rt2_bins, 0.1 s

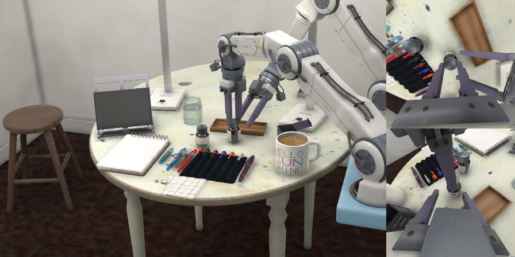R 720 -199 63, 34 70 -63, 77 -59 -24, 60. L 743 -174 83, 0 0 -100, -41 -91 0, 31. Camera 239 1453 873, 33 -84 -43, -94 -34 -5

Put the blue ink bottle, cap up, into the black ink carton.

0 112 125 131 122 152 109 62 117 124 139 128 128 142 255
